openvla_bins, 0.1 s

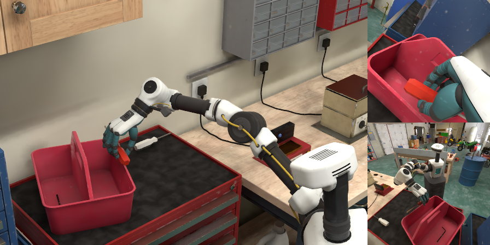R -196 96 1919, -15 91 38, -81 10 -57, 21, tips 16 27 124, 20 63 125, 4 63 125, -13 62 121, -28 83 109. Camera 1205, 2 -87 -49

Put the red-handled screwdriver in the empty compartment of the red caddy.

122 130 128 121 142 133 18 127 128 128 128 128 128 128 127 127 128 128 128 128 127 128
